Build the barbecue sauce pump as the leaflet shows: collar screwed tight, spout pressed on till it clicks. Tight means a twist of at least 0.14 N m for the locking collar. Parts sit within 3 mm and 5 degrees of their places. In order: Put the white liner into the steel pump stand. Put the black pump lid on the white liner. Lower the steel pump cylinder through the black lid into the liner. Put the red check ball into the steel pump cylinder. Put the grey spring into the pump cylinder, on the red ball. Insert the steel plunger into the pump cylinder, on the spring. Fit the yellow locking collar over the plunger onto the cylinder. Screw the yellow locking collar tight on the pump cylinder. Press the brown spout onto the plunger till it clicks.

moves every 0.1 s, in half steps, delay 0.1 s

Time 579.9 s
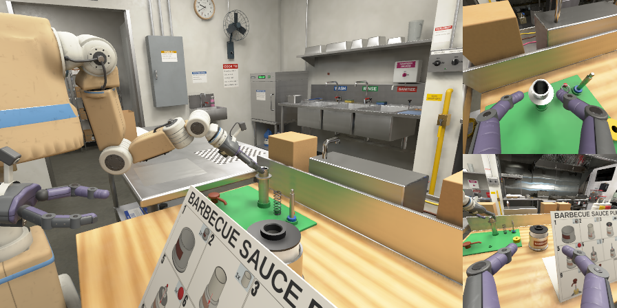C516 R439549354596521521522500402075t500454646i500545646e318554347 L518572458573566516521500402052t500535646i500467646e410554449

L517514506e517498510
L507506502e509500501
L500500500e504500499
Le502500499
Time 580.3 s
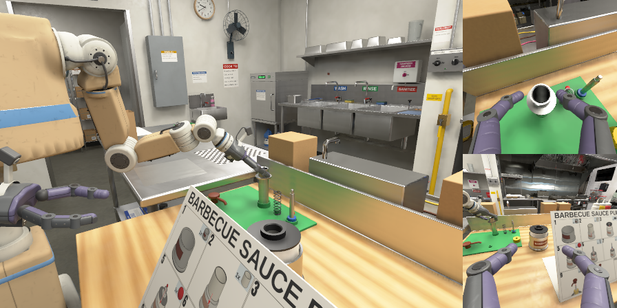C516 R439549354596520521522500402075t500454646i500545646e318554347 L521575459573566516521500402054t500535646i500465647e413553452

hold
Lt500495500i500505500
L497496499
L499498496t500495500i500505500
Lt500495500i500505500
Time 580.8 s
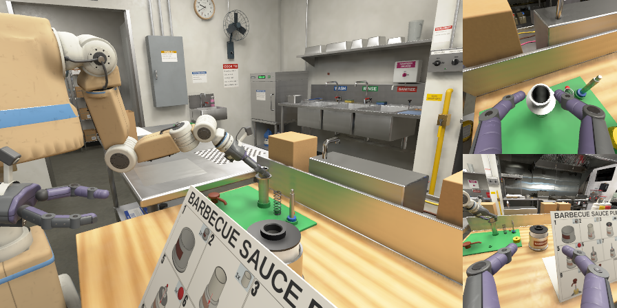C516 R439549354596520521522500402075t500454646i500545646e318554347 L521575459573566516521500402047t500532646i500468647e413553452

L497496499t500495500i500505500
Lt500495500i500506500
Lt500495500i500506500
Lt500495500i500506500
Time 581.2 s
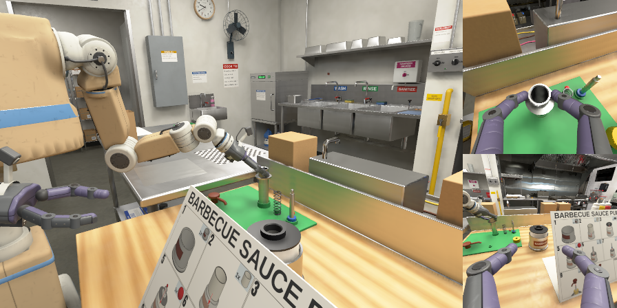C516 R439549354596520521522500402075t500454646i500545646e318554347 L522575459573566516521500402035t500526646i500474647e413553452

Lt500495500i500502500
Lt500494498i500511497
Lt500487495i500522492
Lt500481492i500531486
Li500529487
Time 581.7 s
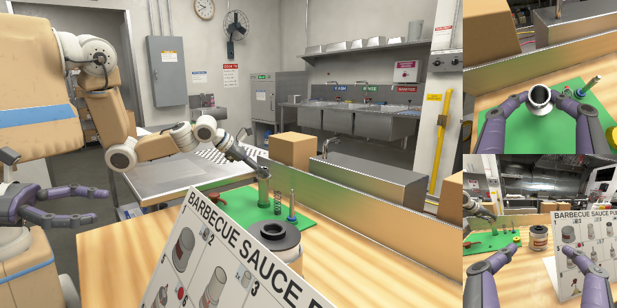C516 R439549354596520521522500402075t500454646i500545646e318554347 L522575459573566516521500402028t500522646i500477647e413553452

Lt500480492i500529487
L496494500
L496478500
L497458497
L493442483502504499500
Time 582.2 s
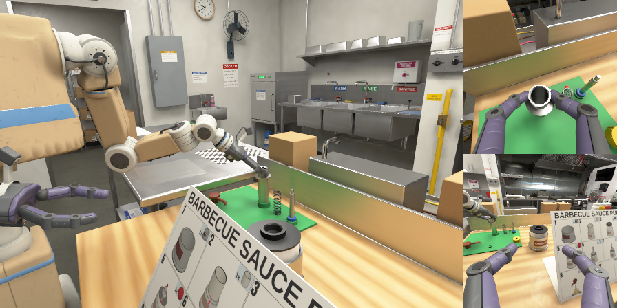C516 R439549354596520521522500402075t500454646i500545646e318554347 L521575459573566516521500402027t500522646i500478646e413553452

L487438467500508500500
L479436442500514500500
L474438418500520500500
L475442404500524500500
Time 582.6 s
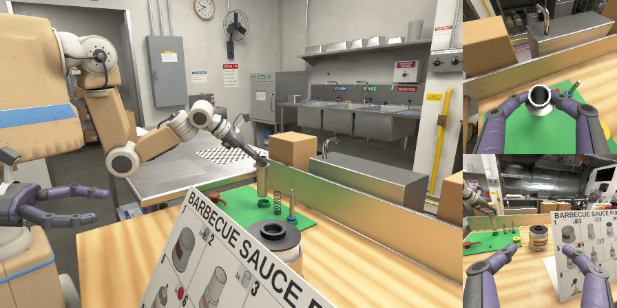C516 R439549354596520521522500402075t500454646i500545646e318554346 L519562451574566512516500401027t500522646i500478646e417555442

L476448402500526500500
L480452400500530500500
L484456399500532500500
L487456397500530500500
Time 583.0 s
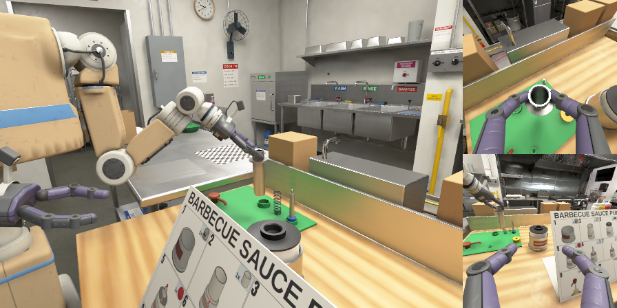C516 R439549354596520521522500402075t500454646i500545646e318554347 L515551431575566498497500400027t500522646i500478646e419554422

L492456398500530500500
L496458398500530500500
L499460395498530501500
L502464396498530501500
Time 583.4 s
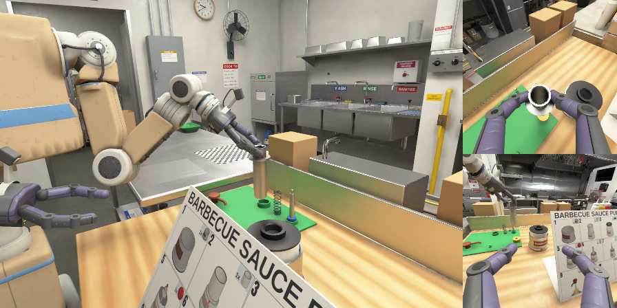C516 R439549354596520521522500402075t500454646i500545646e318554347 L514543408573566482475501403027t500522646i500478646e424551413

L504470395498528501500
L505484393500526500500
L505498399500522500500
L501510422497516499500
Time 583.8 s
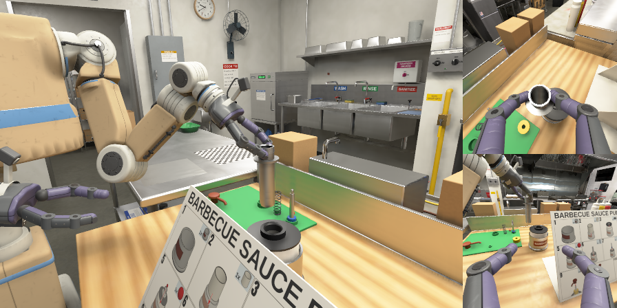C516 R439549354596520521522500402075t500454646i500545646e318554347 L516538385567567468456501410027t500522646i500478646e431547408

L498516447497508499500
L496512474
hold
hold
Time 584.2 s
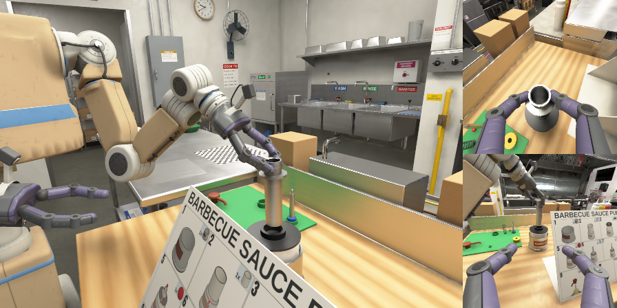C516 R439549354596520521522500402075t500454646i500545646e318554347 L517541373565567463450501414027t500522646i500478646e434548412

hold
L498508501500502504500
L498522501500502506500
L497530499
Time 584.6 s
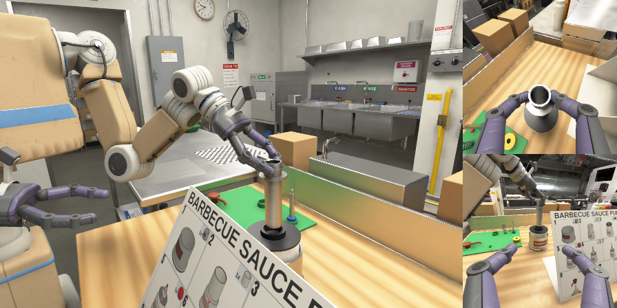C516 R439549354596520521522500402075t500454646i500545646e318554347 L517542373564567462449500414027t500522646i500478646e433548411

L498538501
L496548501
L496558501
L498562501500500500500
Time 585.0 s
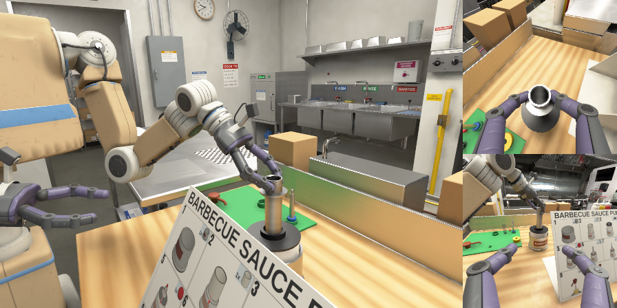C516 R439549354596520521522500402075t500454646i500545646e318554347 L517551373562568462449499414027t500522646i500478646e431550417

L498562501e511506575
L496556500e512502568
L496548500e510500552
L496530500e505500528
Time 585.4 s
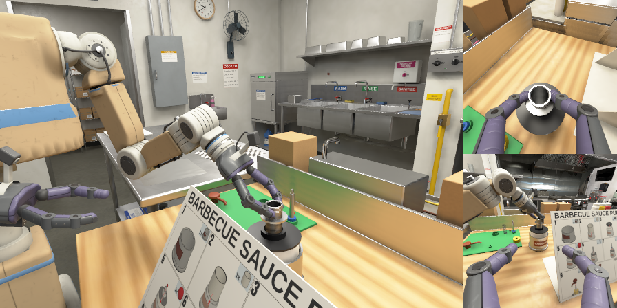C516 R439549354596520521522500402075t500454646i500545646e318554347 L517565373562569463449499414027t500522646i500478646e432552432

L496514501
L496504501
hold
hold
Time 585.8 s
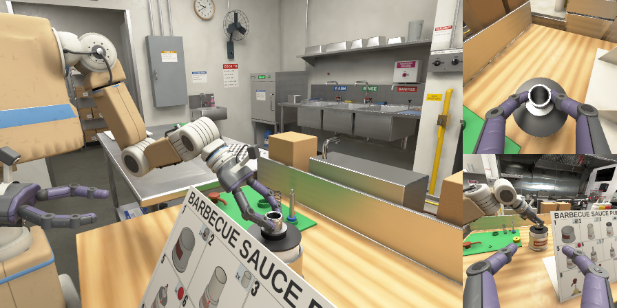C516 R439549354596520521522500402075t500454646i500545646e318554347 L517570373562568462449499414027t500522646i500478646e433552437

hold
Lt500490497i500515496
L497496499t500500501i500501500
Lt500502500i500498500
L496492500t500504500i500496500
L489474504t500508499i500492499
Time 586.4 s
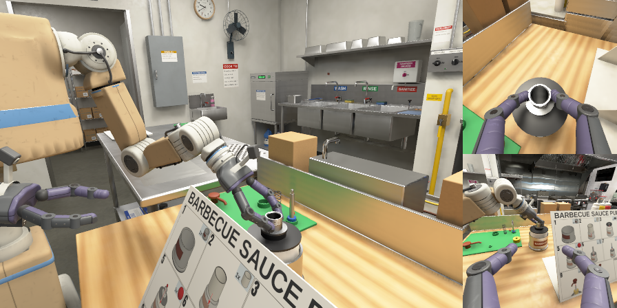C516 R439549354596520521522500402075t500454646i500545646e318554347 L517570373562569462449499414032t500524646i500476647e433552437

L485452512t500508500i500492500
L504446520501502502500t500505500i500495500
L529458525505504507500
L561476534512512515500
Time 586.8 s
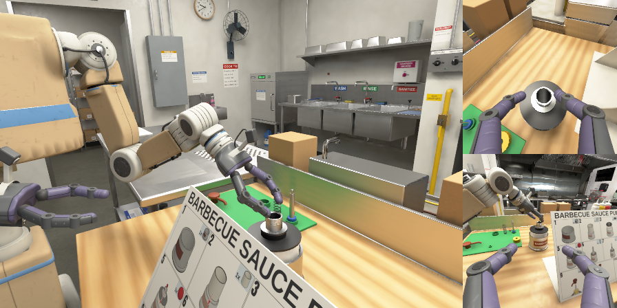C516 R439549354596520521522500402075t500454646i500545646e318554347 L517562376561569462448499415046t500532646i500469646e429553427

L581492541516518519500
L585500546518522523500
L582500556518522523500
L572504562520522522500
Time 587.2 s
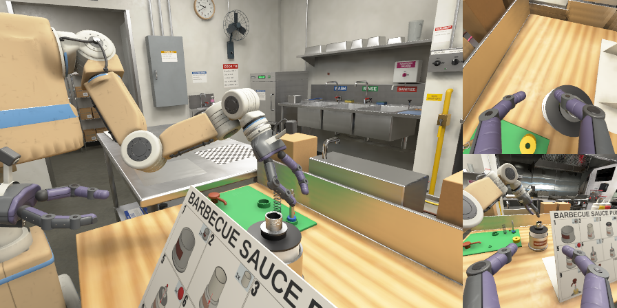C516 R439549354596521521522500402075t500454646i500545646e318554347 L534561384545581463437499423047t500532646i500469646e445540407

L560508569523522521500
L540510574523522519500
L523510579523522519500
L507512583524522516500
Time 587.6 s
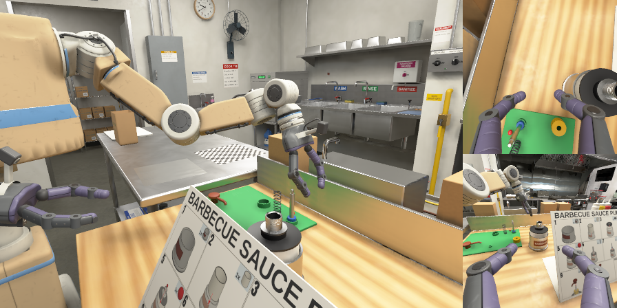C516 R439549354596521521522500402075t500454646i500545646e318554347 L545565400525592470425499434047t500532646i500469646e466527418

L496514588526522516500e540454562
L487514591526522516500
L481514594526522516500
L482518595525520514500
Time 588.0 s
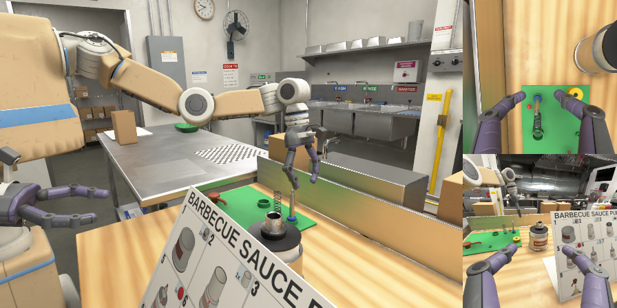C516 R439549354596520521522500402075t500454646i500545646e318554347 L544569419509598485415500448047t500532646i500469646e474518431

L485520592523518510500
L492518576517514506500
L500514554510508504500
L501506530
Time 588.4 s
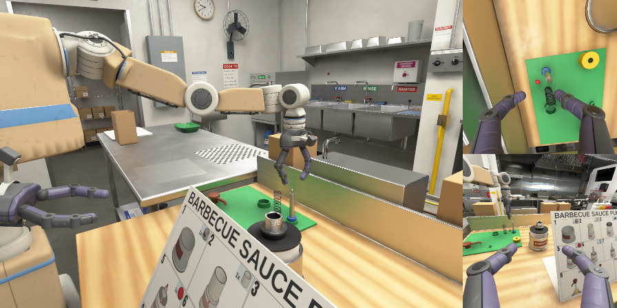C516 R439549354596520521522500402075t500454646i500545646e318554347 L542573436501600498409500458047t500532646i500469646e477513441

hold
hold
L493496498
hold
